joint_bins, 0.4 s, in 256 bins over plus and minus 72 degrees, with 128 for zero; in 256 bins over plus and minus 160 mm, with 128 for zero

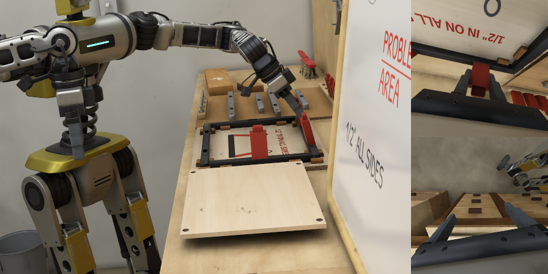R joints 97 73 -85 120 98 -99 -2, 359 -301 158, -1 0 -100, -77 64 1, 110. L joints 60 65 -66 115 46 -88 84, 476 358 69, 42 32 -85, -60 80 0, 38. Torso joints 473. Base. Camera 1305 -1032 492, -62 73 -28, 78 62 -10

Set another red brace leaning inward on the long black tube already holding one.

128 128 128 128 128 128 128 255 128 128 128 128 128 129 128 118 128 128 128 128
